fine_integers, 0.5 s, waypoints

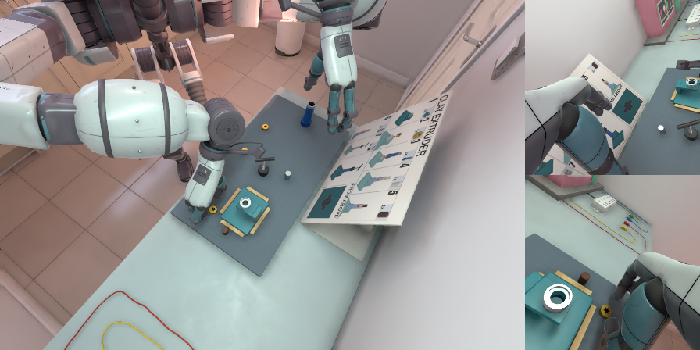R 692 -3 39, 1 0 -100, 60 -80 0, 20, tips 24 30 133, 25 86 135, 8 54 93. L 617 319 242, 0 0 -100, -100 0 0, 119, tips 22 14 152, 30 -130 154, 6 -130 154. Camera 958 1 689, -42 22 -88, 36 93 6
69184,-333,3888,-29786,-9918,-103,1968,2396,3003,13312,2538,8574,13471,833,5448,9285,61678,31936,24225,22218,-22200,-8,11900,2153,1368,15190,2990,-12964,15358,581,-13014,15448

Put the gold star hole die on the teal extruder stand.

69713,-352,1133,-29784,-9919,-138,2023,2395,2925,13246,2538,8591,13478,833,5447,9225,61686,31927,24226,22218,-22201,-13,11900,2153,1368,15190,2990,-12964,15358,581,-13014,15448
